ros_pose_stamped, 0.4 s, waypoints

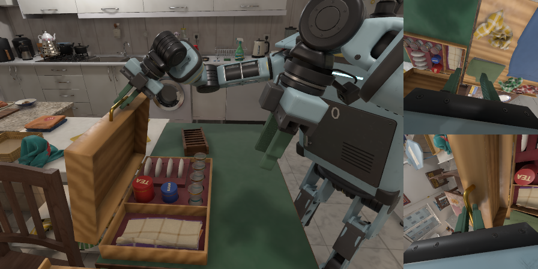R 654 -318 1169, 69 -25 -68, -58 37 -72, 10. L 488 103 1178, 25 -17 -95, 54 84 -1, 45. Base. Camera 736 342 1386, -41 -79 -46, -88 47 -1
right_pose: {position: {x: 0.6539, y: -0.3180, z: 1.1687}, orientation: {x: -0.466, y: 0.789, z: -0.309, w: 0.253}}
right_gripper: {position: 0.0099}
left_pose: {position: {x: 0.4883, y: 0.1028, z: 1.1776}, orientation: {x: 0.276, y: 0.949, z: -0.048, w: 0.148}}
left_gripper: {position: 0.0448}
base: {forward: 0.0000, left: 0.0000, turn_left: 0.000}

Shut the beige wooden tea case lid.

right_pose: {position: {x: 0.6132, y: -0.2929, z: 1.1616}, orientation: {x: -0.464, y: 0.790, z: -0.314, w: 0.250}}
right_gripper: {position: 0.0069}
left_pose: {position: {x: 0.4873, y: 0.1031, z: 1.1777}, orientation: {x: 0.276, y: 0.948, z: -0.048, w: 0.148}}
